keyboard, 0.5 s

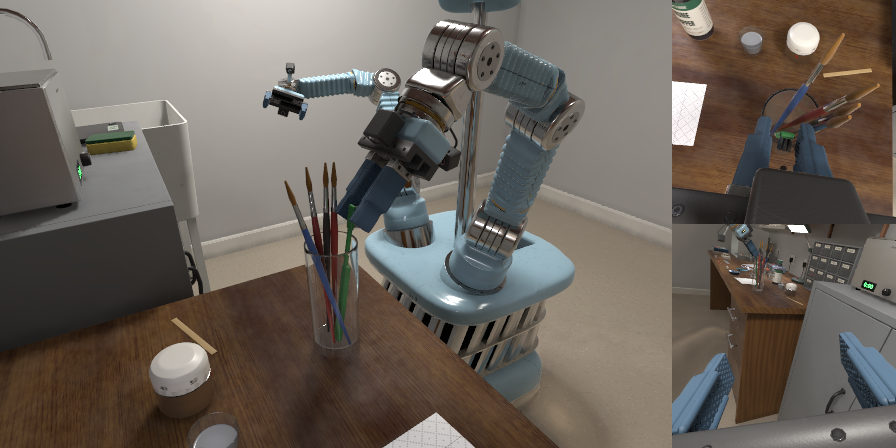R -156 230 1251, 2 7 -100, -93 -37 -5, 94. L 14 210 466, -59 72 -37, -49 5 87, 24. Camera 391, -2 43 90, 100 5 0

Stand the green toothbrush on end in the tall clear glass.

L> d12 r10 w7
